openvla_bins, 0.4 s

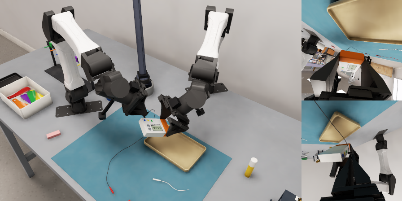R -23 44 858, 79 31 53, -20 -69 70, 4. L 53 94 877, -74 58 33, 31 74 -60, 62. Camera 742, 1 -76 -65

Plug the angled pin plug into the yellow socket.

129 129 127 131 127 128 0 129 128 127 128 127 128 176
